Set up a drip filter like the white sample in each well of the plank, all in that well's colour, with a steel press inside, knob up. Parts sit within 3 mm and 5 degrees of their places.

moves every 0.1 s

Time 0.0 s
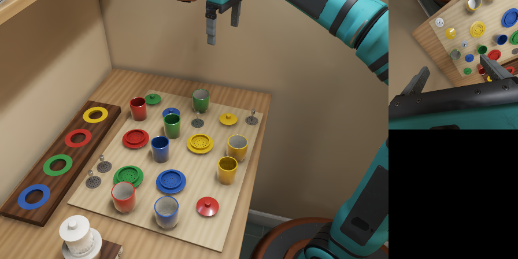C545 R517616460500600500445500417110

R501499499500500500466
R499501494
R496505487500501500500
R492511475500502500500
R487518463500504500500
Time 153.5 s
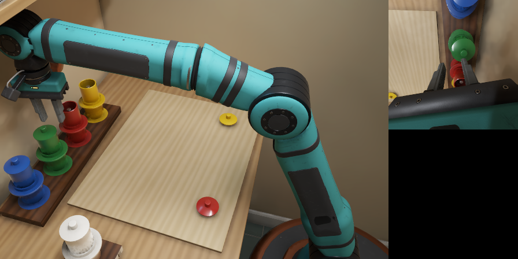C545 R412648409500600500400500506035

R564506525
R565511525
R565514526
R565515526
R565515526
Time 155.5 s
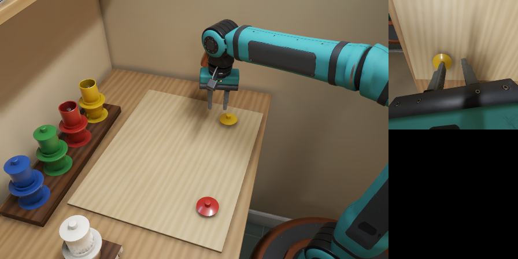C545 R518676454499600499400499506035

R536521514
R523519509
R510512504
hold
hold
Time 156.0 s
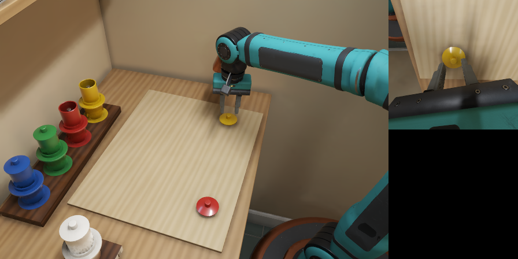C545 R526682457500600500400500506035

hold
hold
hold
R500499499
R499500499
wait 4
R501503499
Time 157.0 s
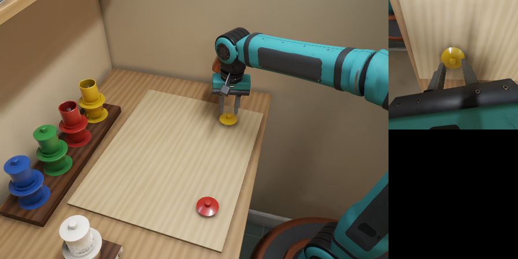C545 R525682457500600500400500506035

R501507499
R501511499
R501512499
R501511499
R501508499
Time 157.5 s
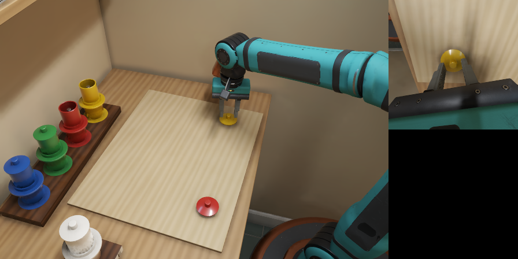C545 R525686457500600500400500506035

R500504499
hold
hold
R501499500500500500475
hold
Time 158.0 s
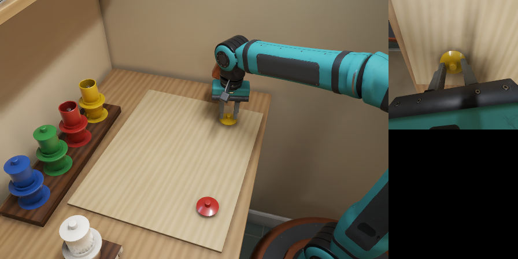C545 R525688457500600500400500506033

hold
hold
R500498499
R500490499500500500494
R498481499
R486469500
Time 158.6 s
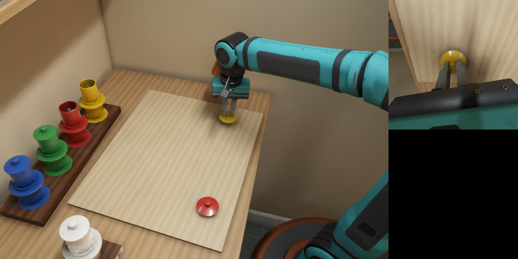C545 R525685457500600500400500506014

R471463500
R454463501
R444468502
R438473502
R436476502
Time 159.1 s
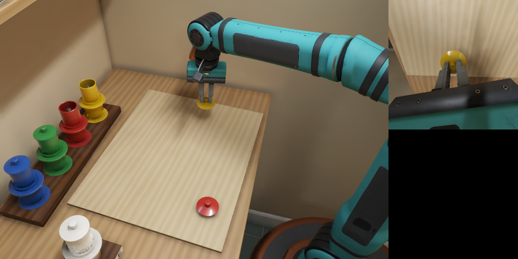C545 R504671457501600500400501506014

R435478501
R435479501
R435479502
R435479502
R434479502
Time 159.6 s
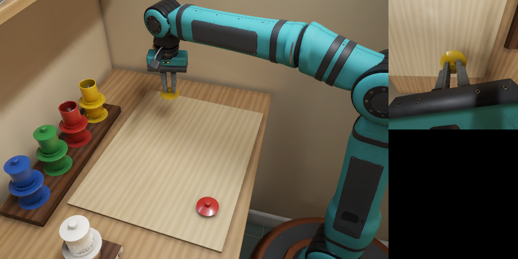C545 R479663458501600500400501506014

R434480501
R434480502
R435479502
R435479502
R435479502
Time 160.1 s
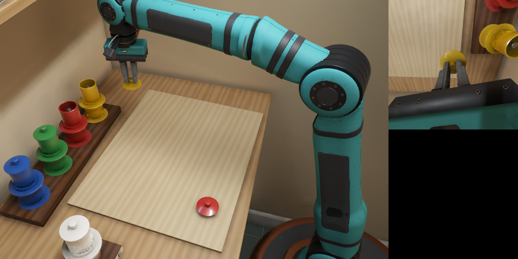C545 R448653458501600500400501506014

R435480502
R435482502
R439486502
R445492501
R460499501
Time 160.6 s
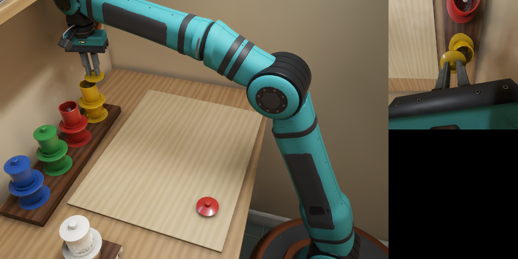C545 R424648459501600500400501506014

R474505501
R489506500
hold
R500500500
hold
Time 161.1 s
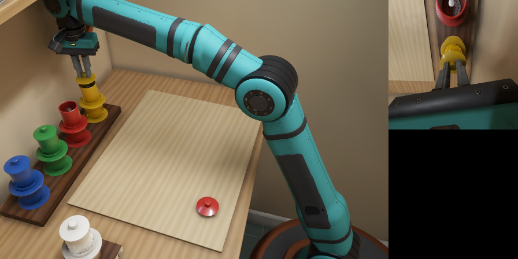C545 R417650459500600500400500506014

hold
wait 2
R503498500
R503498501
hold
hold
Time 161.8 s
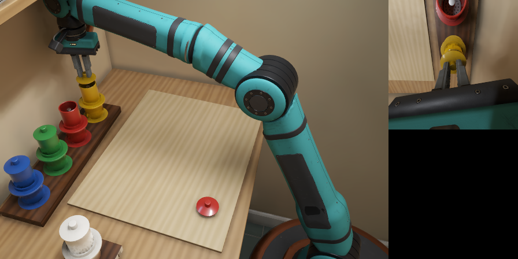C545 R417650459500600500400500506014

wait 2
R501503499
R501506499
R501510499
R502510500
R502509500
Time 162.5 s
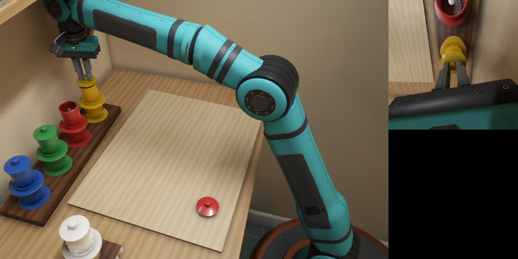C545 R417653459500600500400500506014

R501505500500500500521
R501502500
hold
hold
R502497500
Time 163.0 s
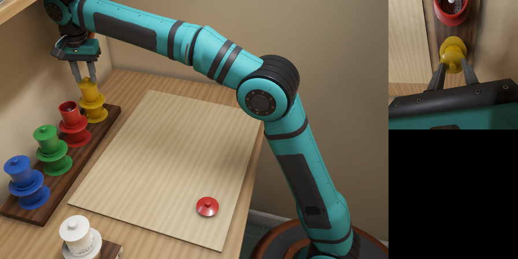C545 R417655459500600500400500506035

R502490500
R504481498
R512478489
R523480477
R537489464
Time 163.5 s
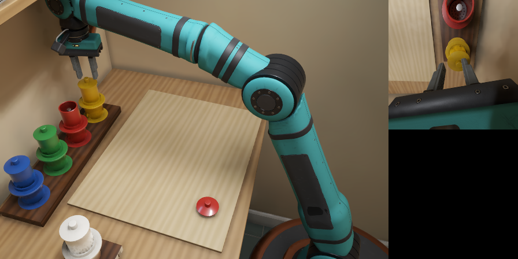C545 R421648455500600500400500506035

R546498456
R550508453
R551514451
R551516451
R551517451
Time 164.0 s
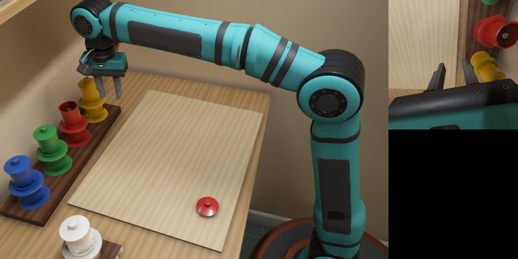C545 R442653435500600500400500506035

R551516451
R551517452
R551516451500500500500
R551517451
R551516451
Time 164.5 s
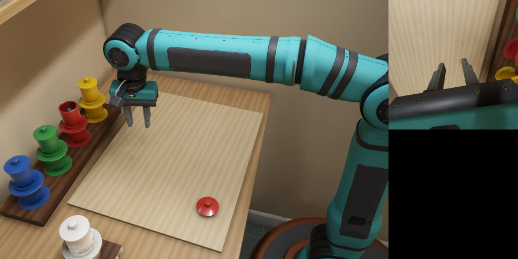C545 R461660417500600500400500506035

R550517452
R550517452
R550517451
R551517451
R551517451
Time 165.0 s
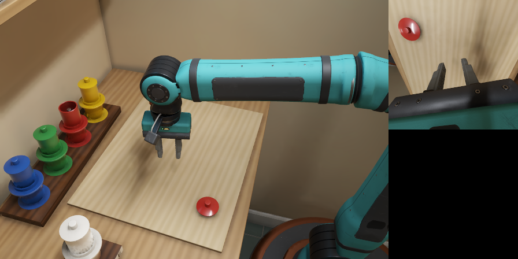C545 R485668394500600500400500506035

R551517452
R549518453
R546521456
R540523461
R529523472
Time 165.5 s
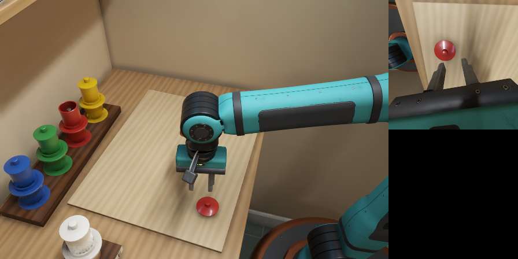C545 R503676377500600501400500506035

R518520482
R509513492
hold
hold
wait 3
R500499499
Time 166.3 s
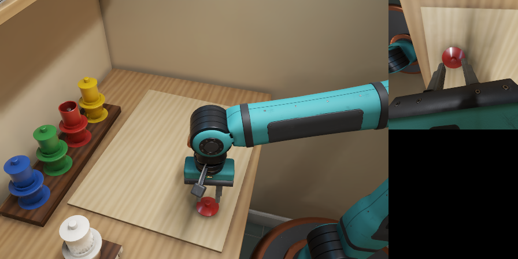C545 R508682373500600500400500506035

hold
hold
R500503499
R500507499
R500511499
R501512500
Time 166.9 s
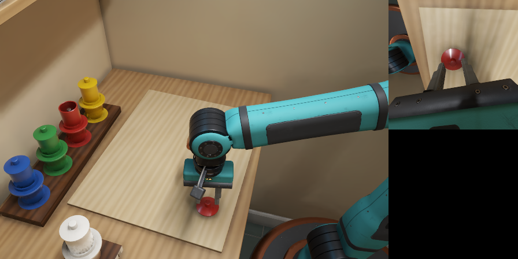C545 R507683373500600500400500506035

R501511500
R501509500
hold
hold
hold
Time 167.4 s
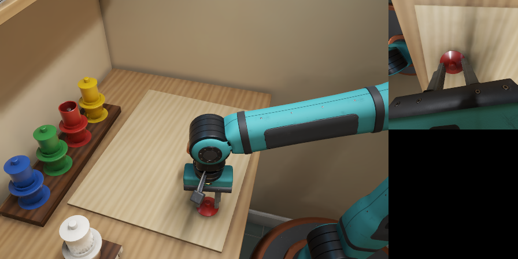C545 R507688373500600500400500506035

R501499500500500500474
hold
hold
hold
R500494500
R499486501500500500494
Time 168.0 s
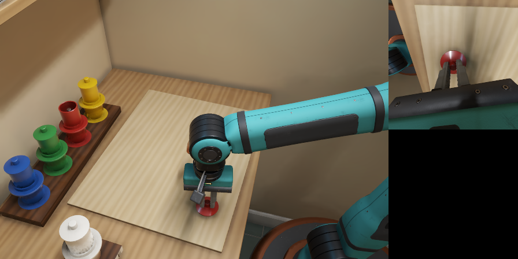C545 R507687373500600500400500506015

R491475506
R477467515
R462465524
R451467530
R447472533
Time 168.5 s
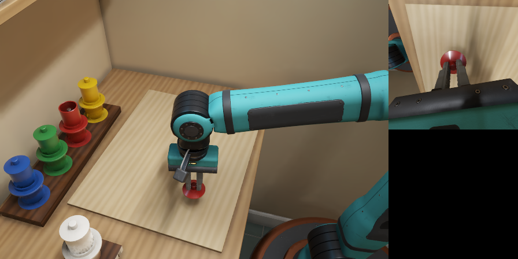C545 R496675379501600499400501506015

R445475535
R444477536
R443478536
R443479536
R444479536
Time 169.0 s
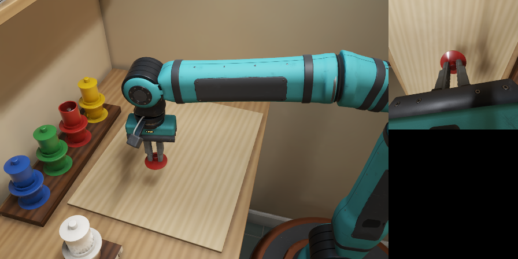C545 R472666394501600500400501506015

R444479536
R443479537
R443479536
R443479537
R444479536
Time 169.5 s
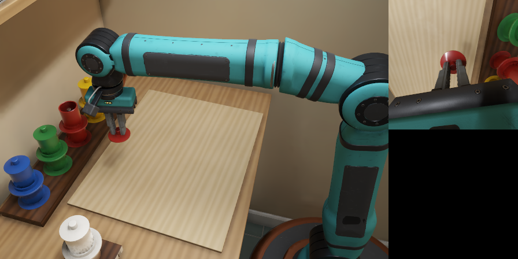C545 R447657409501600500400501506015

R444479536
R444479536
R444480536
R445483535
R448487534
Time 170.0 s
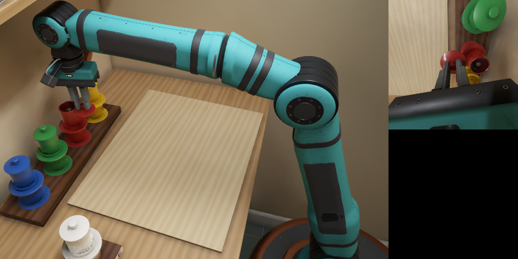C545 R422649424501600500400501506015

R458495528
R471503519
R485506511
R495504505
hold
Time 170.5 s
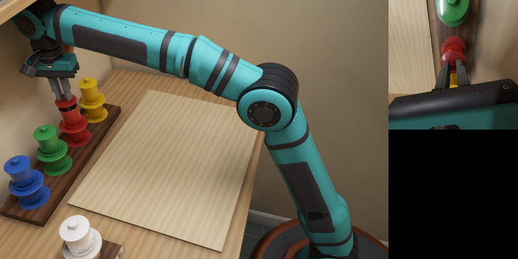C545 R410650431501600500400501506015

hold
hold
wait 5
R502502500
R503506500
R502509500
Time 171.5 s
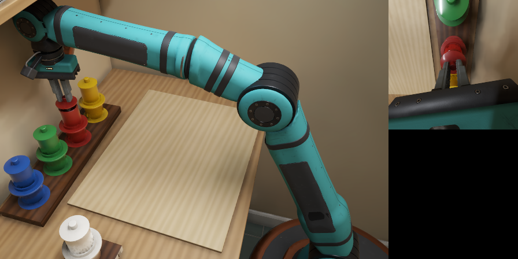C545 R409651432501600500400501506015

R502510501
R501508501
R502506501500500501520
hold
hold
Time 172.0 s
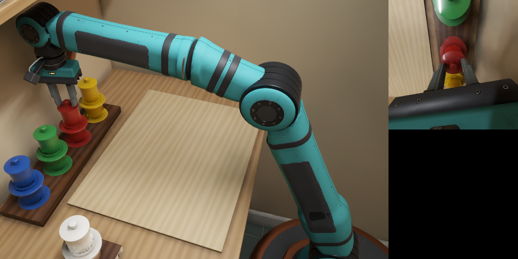C545 R410655432500600500400500506035

R501499500500500500500
R501497500
R501489500
R504480499500500500540
R515471496500500500540
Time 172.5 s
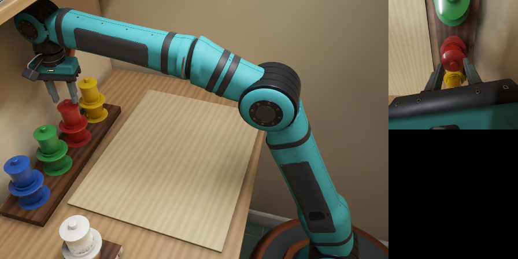C545 R410652432500600500400500506043

R530468491500500500540
R547472486500500500540
R559479482500500500529
R562488481
R557493483
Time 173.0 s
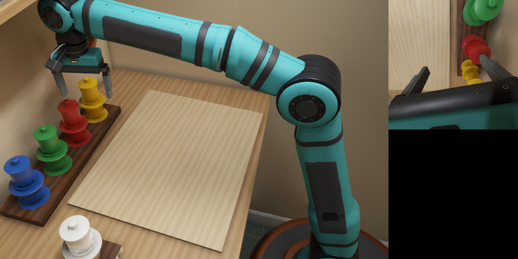C545 R430642426500600500400500506110

R545495487
R532497491500500500500
R519498495
hold
hold
